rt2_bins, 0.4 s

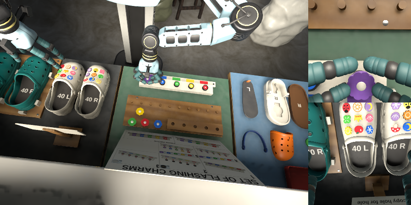R 465 -211 239, 0 0 -100, 0 100 0, 112, tips 19 -66 131, 19 66 131, -19 66 131, -19 -66 131. L 391 147 46, 34 2 -94, 5 -100 0, 4, tips 19 11 106, 19 -10 105, -19 -18 109, -19 22 110. Base. Camera 735 189 710, -36 1 -93, -15 99 6

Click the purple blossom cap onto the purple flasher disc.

0 128 128 128 128 128 128 0 128 128 128 128 128 128 128 128 128 128 128 128 127 129 121 128 128 128 245 128 128 128 128 128 128 128 128 128 128 128 128 128 128 128
